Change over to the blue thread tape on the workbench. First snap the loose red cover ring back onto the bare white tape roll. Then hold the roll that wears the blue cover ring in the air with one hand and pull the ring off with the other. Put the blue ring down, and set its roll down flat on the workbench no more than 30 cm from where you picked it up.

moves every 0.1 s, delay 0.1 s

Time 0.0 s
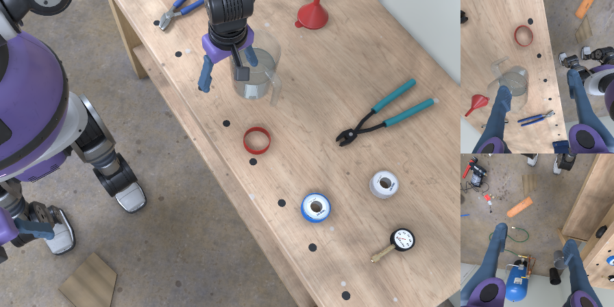C568 R415686284500600500585500553100e341648258 L503695375500600500415500447100e477630450

hold
L503502498498498498500
L507505494495495495500
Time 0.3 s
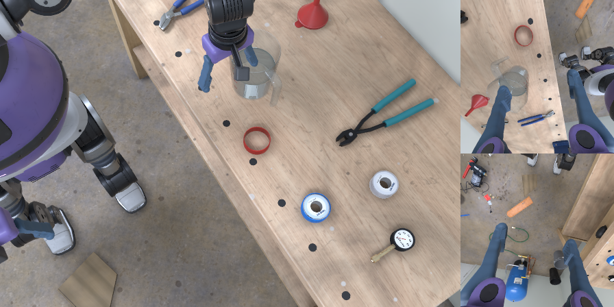C568 R415686284500600500585500553100e341648258 L503695375501600500416500446100e477629450

L512511490491492490500
L517517486487488486497
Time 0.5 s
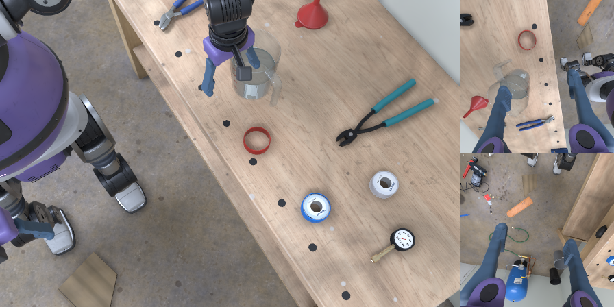C568 R415686284500600500585500553100e341648258 L505697373506600495418502442100e476629451

L520523483485486484500
L520529483484486484495
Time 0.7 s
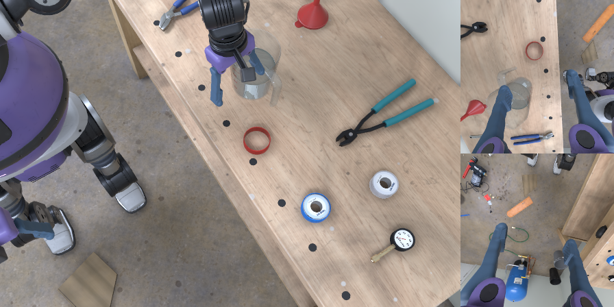C568 R415686284500600500585500553100e341648258 L509701370518597486425504434097e475629452

L519538484484487485500
L517545486486489486496
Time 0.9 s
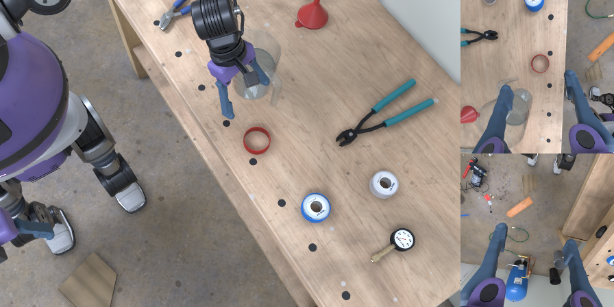C568 R415686284500600500585500553100e341648258 L514708366531592477433505426092e476630452

L514547487487490487500
L513546488488490488500
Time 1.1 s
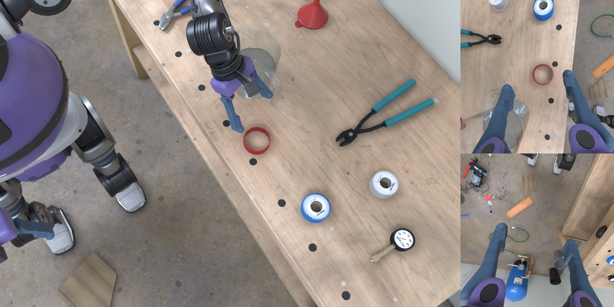C568 R415686284500600500585500553100e341648258 L518721363545584470441503419088e481638449

L510537490491492490500
L507526493493495493500
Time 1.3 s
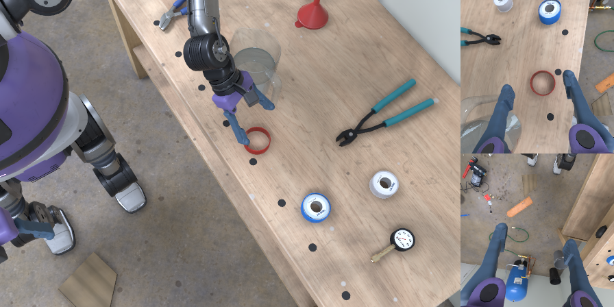C568 R415686284500600500585500553100e341648258 L520728361551580468445501416088e483643448

L504515496496497496500
L501506498499499498497
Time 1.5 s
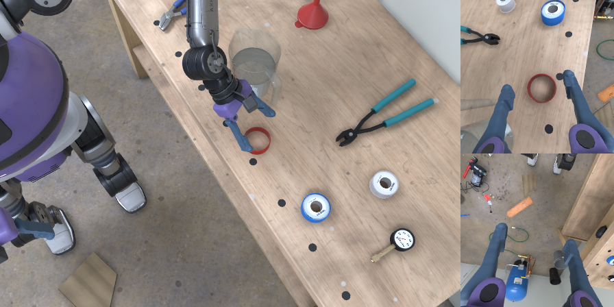C568 R415686284500600500585500553100e341648258 L522733360555576466448500415088e485649447

hold
hold
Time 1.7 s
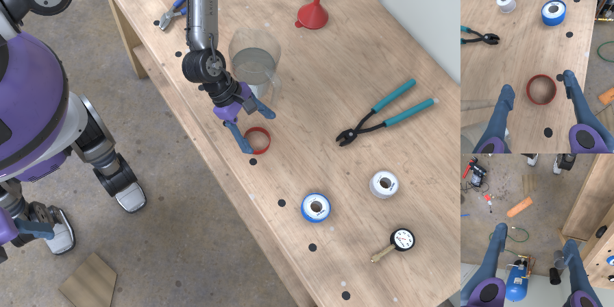C568 R415686284500600500585500553100e341648258 L522734359556575466448500414088e486651446

hold
hold
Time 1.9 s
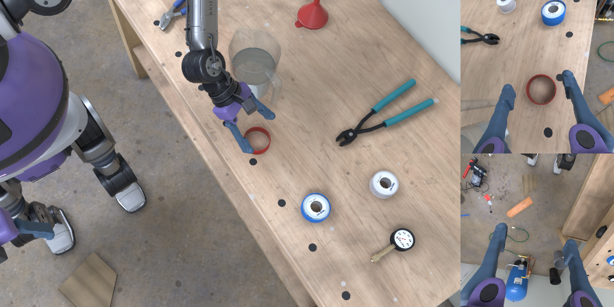C568 R415686284500600500585500553100e341648258 L522734359556575466448500414085e486651446

hold
L500505500
L500511499
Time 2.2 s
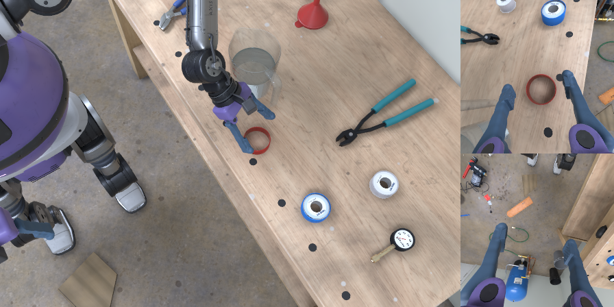C568 R415686284500600500585500553100e341648258 L522735359556575466448500414085e486651446

L500516499
L501518499
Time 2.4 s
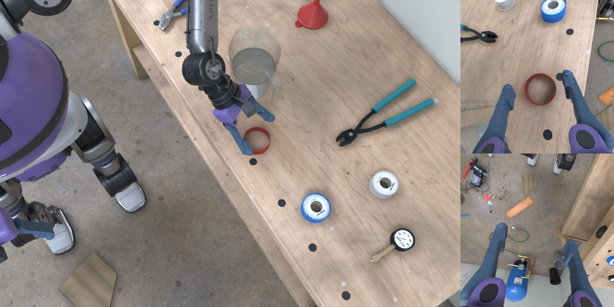C568 R415686284500600500585500553100e341648258 L522738359556575466448500414085e487654445

L500516499
L500512500
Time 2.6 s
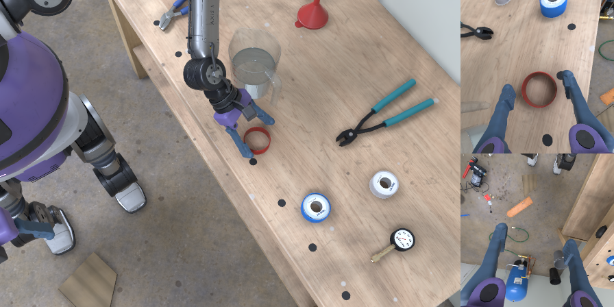C568 R415686284500600500585500553100e341648258 L522742359556575466448500414085e488656445

L500506500
hold
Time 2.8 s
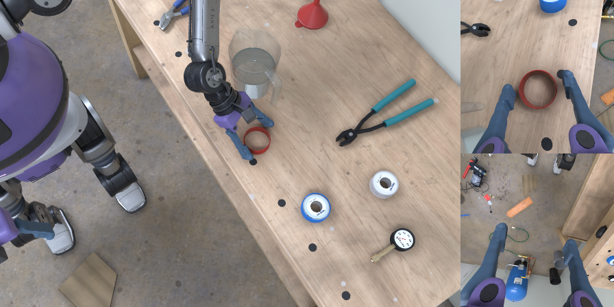C568 R415686284500600500585500553100e341648258 L522743359556575466448500414085e488658444

hold
L500500500500499500474
hold
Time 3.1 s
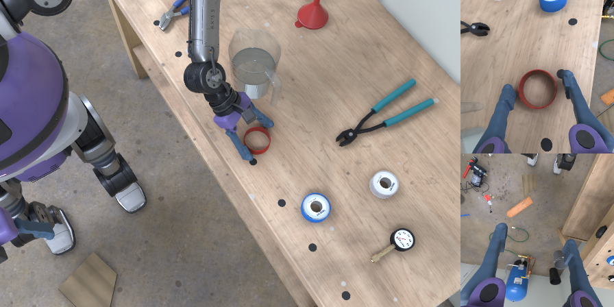C568 R415686284500600500585500553100e341648258 L522743359556575466448500414085e488658444

hold
hold
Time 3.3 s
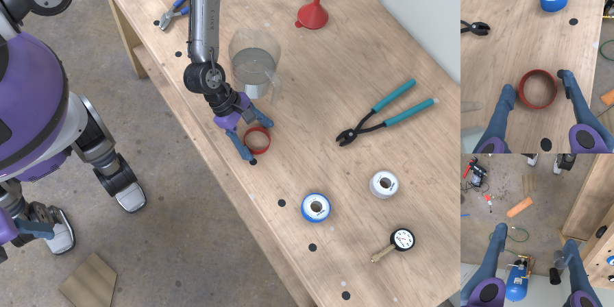C568 R415686284500600500585500553100e341648258 L522743359557575467449500414075e488658444

hold
hold
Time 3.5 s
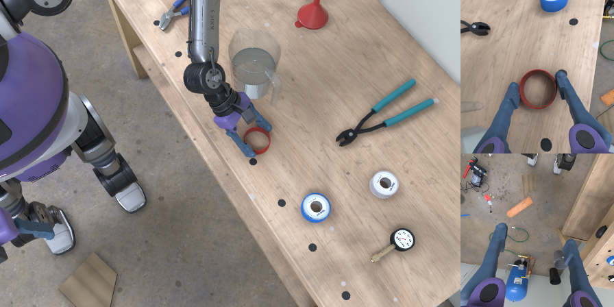C568 R415686284500600500585500553100e341648258 L522743359557575467449500414063e488658444

hold
hold
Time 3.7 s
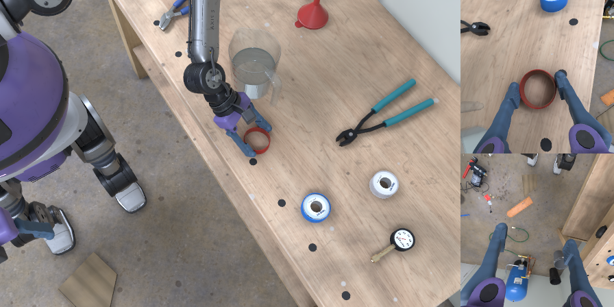C568 R415686284500600500585500553100e341648258 L522743359557575467449500414061e488658444

L501492500
L503483499
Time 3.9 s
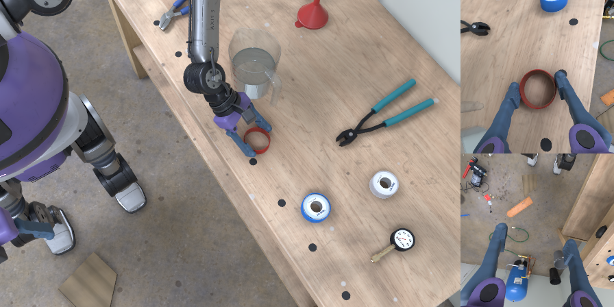C568 R415686284500600500585500553100e341648258 L522743359557575467449500414061e488658444

L511473496499500499500
L522469492499499498500
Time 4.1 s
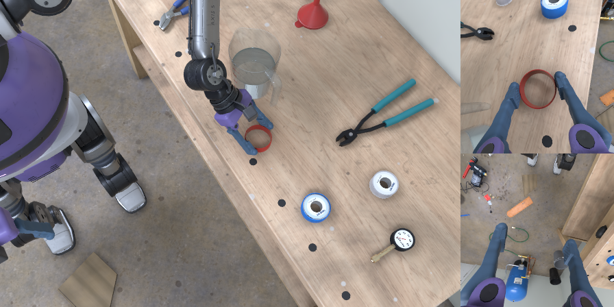C568 R415686284500600500585500553100e341648258 L523738358557575467449500414061e487656445

L535473487499497497500
L544479483498497496500
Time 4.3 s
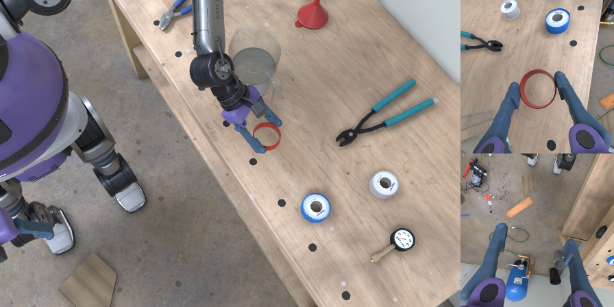C568 R415686284500600500585500553100e341648258 L529731356559574467450500413061e487654445

L547483482497497495500
L547483482497497495500
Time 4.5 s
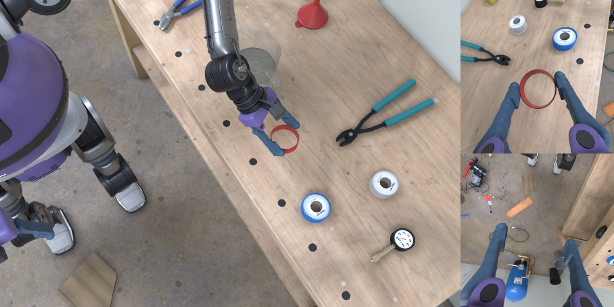C568 R416686284500600500585500553100e341648258 L542726351563571467453500412061e489660443

L546483482498496495500
L547483482498496495500
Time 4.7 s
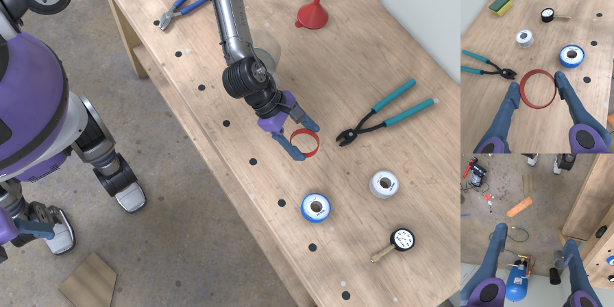C568 R415686284500600500585500553100e341648258 L549723348565569467454500411061e490663441

L547484482498497495500
L547483482498497495500
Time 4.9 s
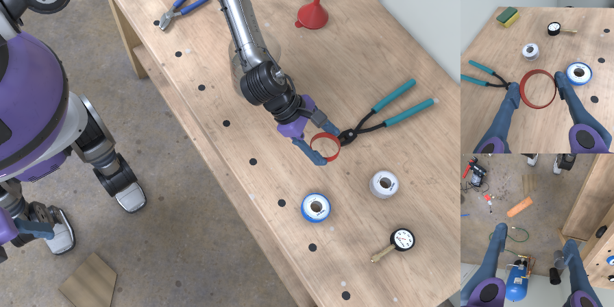C568 R415686284500600500585500553100e341648258 L562719343568566468457500410061e492672434

L547483482497496494500
L547483482497496494500
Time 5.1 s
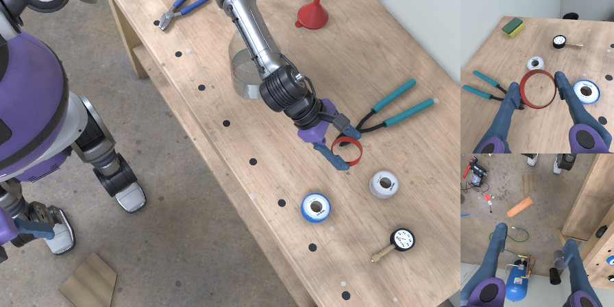C568 R415686284500600500585500553100e341648258 L573715339572562469460500408061e494678426

L544484483498497495500e507512462
L540485484498497495500
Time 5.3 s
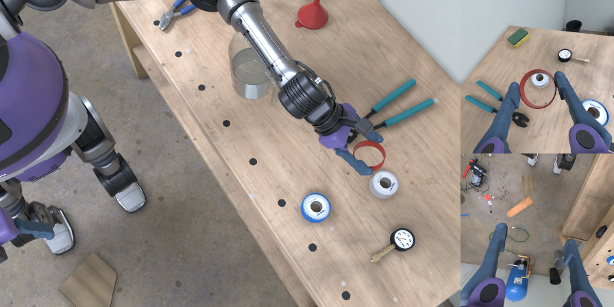C568 R415686284500600500585500553100e341648258 L580713337574560469462500408061e494680422

L530488488499498496500
L520492492499498497500
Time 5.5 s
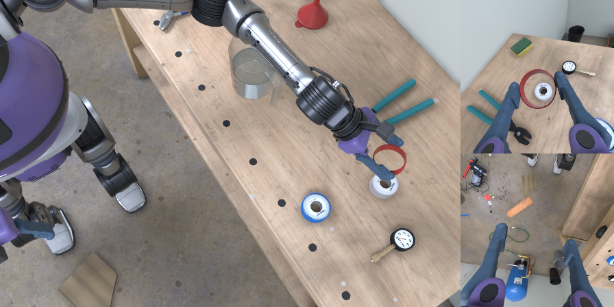C568 R415686284500600500585500553100e341648258 L590709333576558470463500407061e496682411

L510496497
L503499499
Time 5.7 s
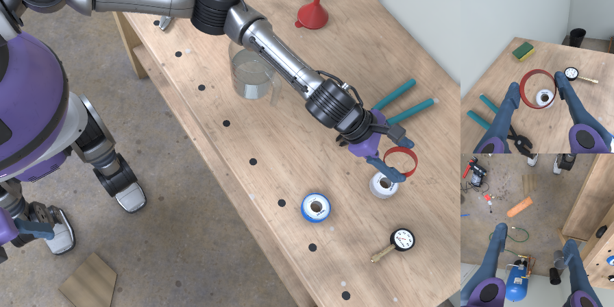C568 R415686284500600500585500553100e341648258 L592708332577556470465500407061e496682408

hold
hold
hold
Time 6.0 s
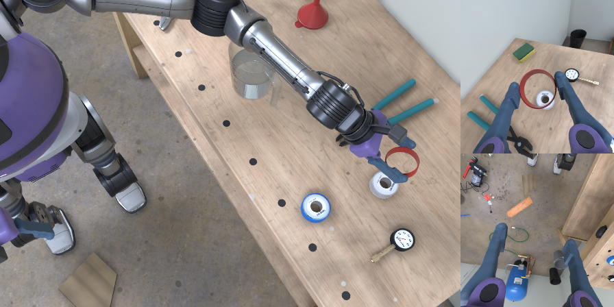C568 R415686284500600500585500553100e341648258 L592708332577556471465500406061e496682408

Le502493502
Le503486504
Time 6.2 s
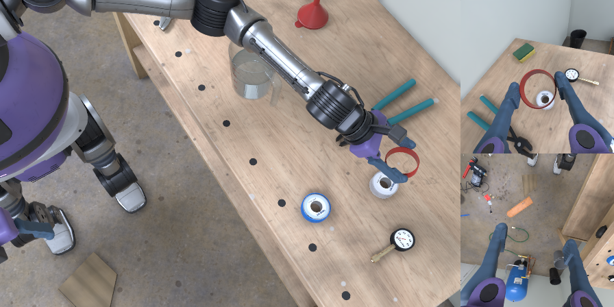C568 R415686284500600500585500553100e341648258 L592708332577556471465500406061e497681408

L500499500e503484504
Le503484503
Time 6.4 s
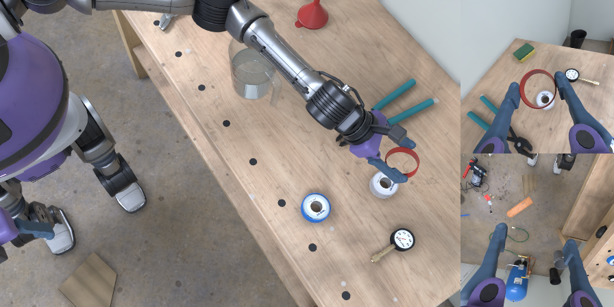C568 R415686284500600500585500553100e341648258 L592708332578556471465500406061e497679408

Le503485502
Le502486502
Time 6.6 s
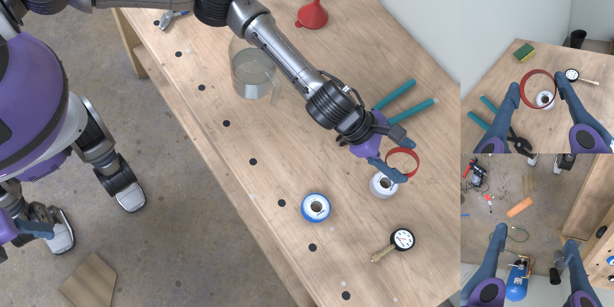C568 R415687284500600500585500553100e341648258 L592708332578556471465500406061e498674409

Le502486501
Le502486500
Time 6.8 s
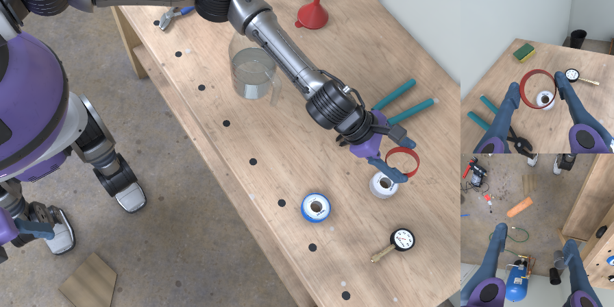C568 R415686284500600500585500553100e341648258 L592708332578556471465500406061e498673409

Le502488499
Le501487500
